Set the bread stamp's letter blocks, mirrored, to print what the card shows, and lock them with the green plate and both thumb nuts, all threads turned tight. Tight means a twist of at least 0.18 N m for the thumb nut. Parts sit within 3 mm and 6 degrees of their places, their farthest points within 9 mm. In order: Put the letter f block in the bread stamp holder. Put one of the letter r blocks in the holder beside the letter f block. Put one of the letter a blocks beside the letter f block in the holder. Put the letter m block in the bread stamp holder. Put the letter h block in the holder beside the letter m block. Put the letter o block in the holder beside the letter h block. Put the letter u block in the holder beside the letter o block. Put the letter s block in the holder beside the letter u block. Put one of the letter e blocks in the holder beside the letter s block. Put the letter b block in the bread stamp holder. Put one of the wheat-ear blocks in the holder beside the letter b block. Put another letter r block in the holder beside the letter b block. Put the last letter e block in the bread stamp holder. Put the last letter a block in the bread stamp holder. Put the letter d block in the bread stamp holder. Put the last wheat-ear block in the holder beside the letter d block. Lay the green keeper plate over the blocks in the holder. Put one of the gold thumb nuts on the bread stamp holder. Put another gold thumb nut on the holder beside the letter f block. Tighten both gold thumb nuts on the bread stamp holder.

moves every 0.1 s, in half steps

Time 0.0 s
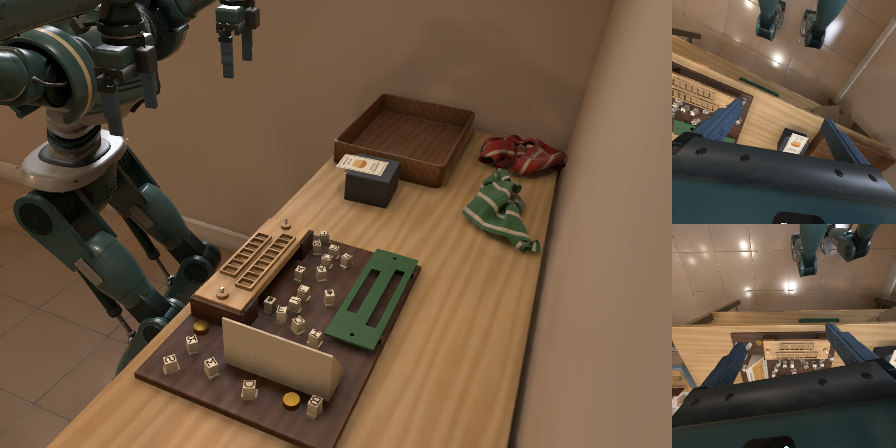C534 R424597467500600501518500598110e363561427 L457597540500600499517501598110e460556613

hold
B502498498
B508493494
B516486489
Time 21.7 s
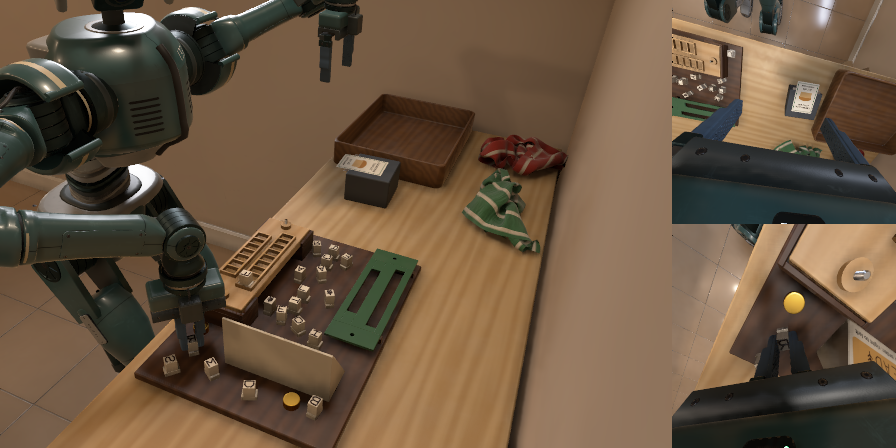C534 R454669410499600501594500535015e393591374 L509597541500600500537501593110e490573606

R518440526500548498500e516472502
R524426537500568498500
R527422545498578498500
R527428545498582498500
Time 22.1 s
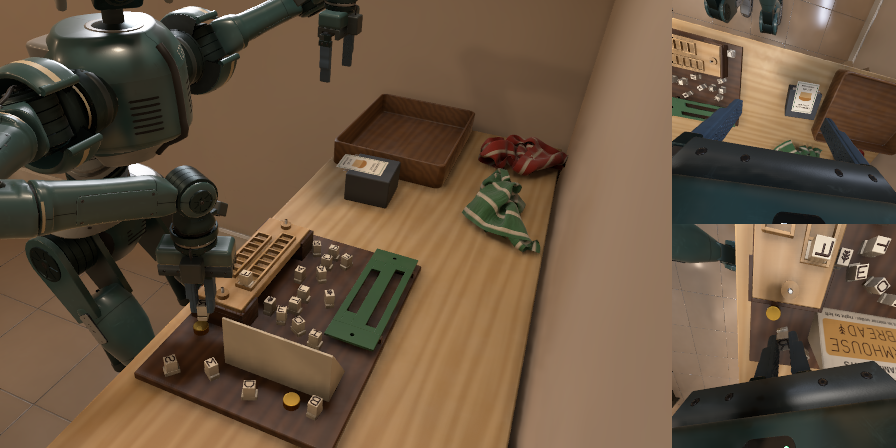C534 R459655417501600500600499490015e399585375 L509597541500600499537501593110e490573606

R529450544500584498500
R529474544500586498500e559470518
R529490544498586500500
R529498546498586500500
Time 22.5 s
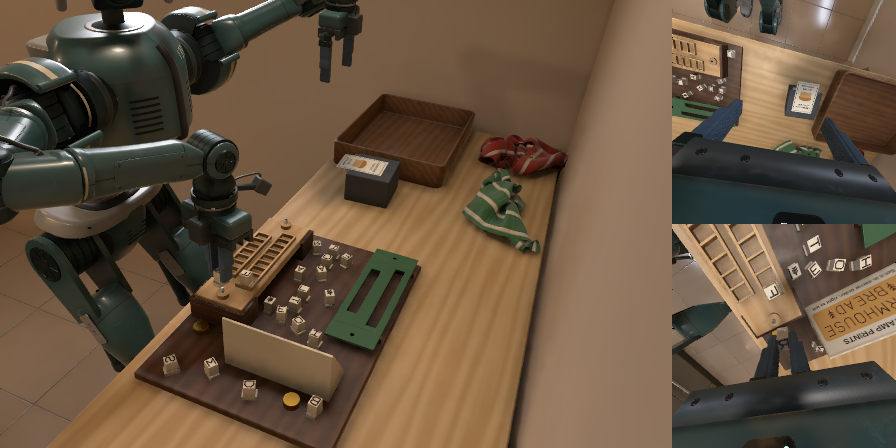C534 R465647427500600498574499433015e411579379 L509597541500600500537501593110e490573606

R527502547498584498500
R527500545498584498500
R527500545498586500500e559482532
R527500545498584500500
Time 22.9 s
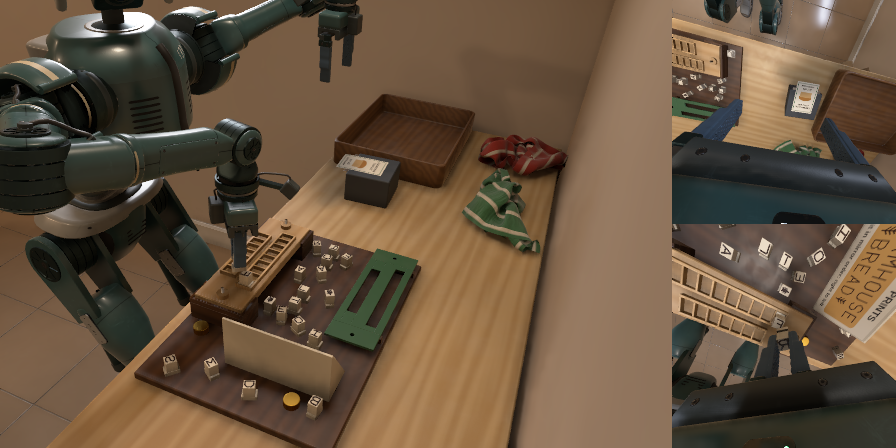C534 R471647437497600496520497402015e425576385 L509597541500600500537500593110e490573606

R525502545498582500500
R524504541498574502500
R519508532500558502500
R511512519500536500500
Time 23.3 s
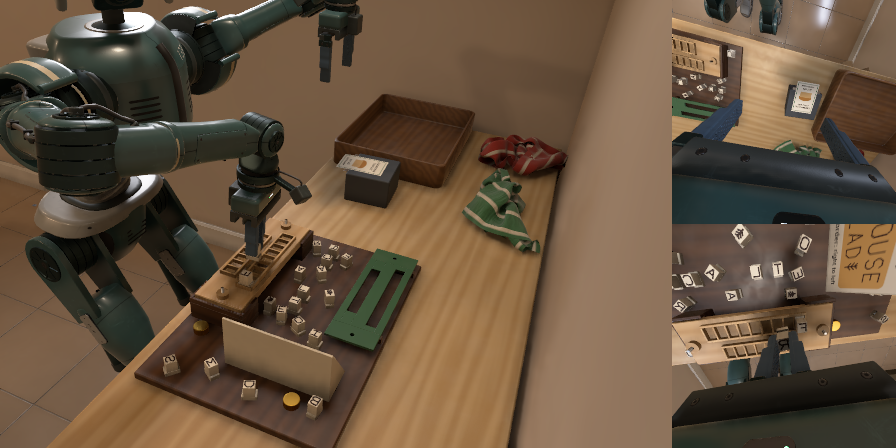C534 R476648446493600497467495406015e435575391 L509597541500600500537501593110e490573606

R503508508500518498500
R500502502
R500500500500500500500
hold
